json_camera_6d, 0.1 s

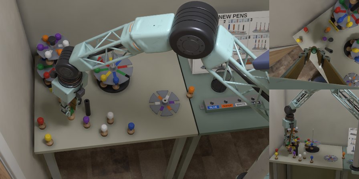R -272 80 1544, -15 51 85, 58 -65 49, 28. Camera 2296, 5 -57 -82
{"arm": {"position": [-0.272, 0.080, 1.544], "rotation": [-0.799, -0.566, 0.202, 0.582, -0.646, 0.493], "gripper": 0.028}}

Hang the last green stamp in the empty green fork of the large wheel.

{"arm": {"position": [-0.214, 0.075, 1.557], "rotation": [-0.798, -0.560, 0.224, 0.590, -0.648, 0.481], "gripper": 0.026}}
